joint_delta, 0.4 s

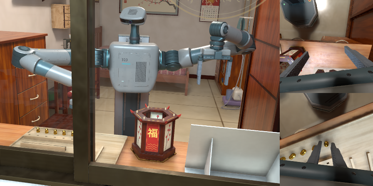R joints 101 56 -116 133 -97 73 -62, 443 -271 35, 0 0 -100, 66 75 0, 32. L joints 132 65 -105 115 -64 103 -129, 463 378 322, 0 0 -100, 0 100 0, 128. Torso joints 642. Base. Camera 1818 -69 655, -96 6 -28, 5 100 4

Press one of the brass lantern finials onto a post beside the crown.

R495500499499494497502500 B500500500
